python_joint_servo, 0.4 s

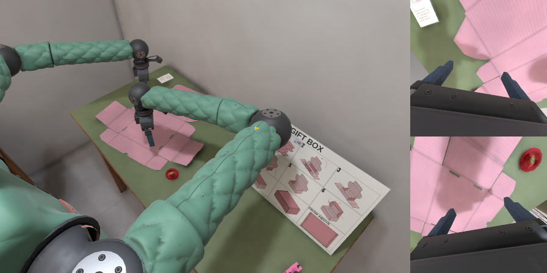R joints 81 11 -99 103 -101 83 -38, 620 177 100, -2 -4 -100, -76 -65 4, 110. L joints 79 52 -91 87 81 -79 -12, 858 391 99, 1 3 -100, -76 -65 -3, 110. Torso joints 739. Base. Camera 90 -420 959, 55 34 -76, 51 -86 -2
right.servo_j([1.415, 0.197, -1.736, 1.790, -1.757, 1.451, -0.656])
right.gripper.move(0.110)
left.servo_j([1.371, 0.899, -1.596, 1.524, 1.414, -1.385, -0.214])
left.gripper.move(0.110)
torso.move(0.739)
base.move(0.000, 0.000, 0.000)

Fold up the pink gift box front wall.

right.servo_j([1.356, 0.052, -1.705, 1.718, -1.840, 1.460, -0.058])
left.servo_j([1.377, 0.672, -1.584, 1.192, 1.484, -1.403, -0.848])
